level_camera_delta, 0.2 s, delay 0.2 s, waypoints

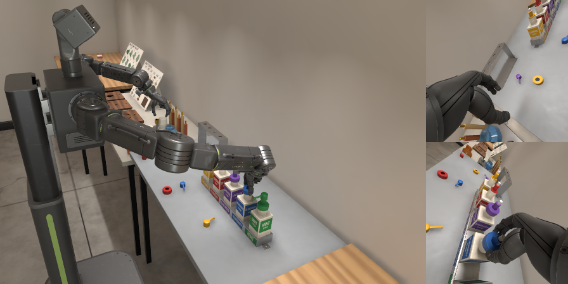R 155 673 957, 0 100 -2, -4 2 100, 33, tips 12 16 104, 20 62 106, 5 61 105, -8 34 55, -18 33 49. L -239 626 1510, 0 100 0, -100 0 3, 45, tips 12 -11 104, 20 -68 105, 5 -68 106, -8 -34 55, -18 -33 50. Base. Camera 829, 2 45 89, 100 -4 0

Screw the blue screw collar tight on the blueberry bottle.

R498500498501599499485t503515496i499490498m499492498r500500497l500500497 L500500500500500500501t500500500i500501500m500500500r500500500l500500499 B500500500
